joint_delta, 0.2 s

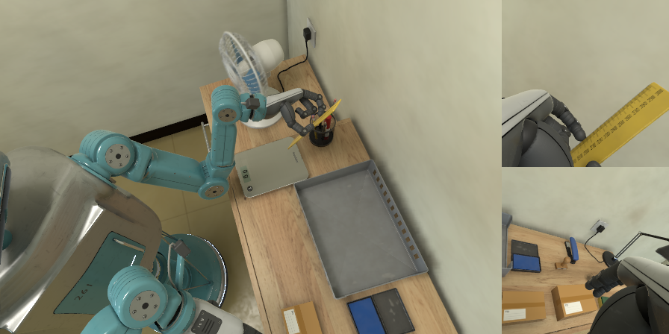R joints 120 1 -90 89 -103 90 -91, 476 78 338, 0 0 -100, 100 0 0, 96, tips 15 -12 123, 21 106 124, 4 106 125. L joints 32 17 48 133 12 -95 66, 438 545 332, 91 -10 -40, -8 -99 6, 18, tips 18 -23 107, 18 -67 108, 6 -44 62. Torso joints 319. Camera 581 150 996, -32 30 -90, 86 49 -14

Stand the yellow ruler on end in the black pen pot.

L528513575456548573493485t500489495i502513494m500500500
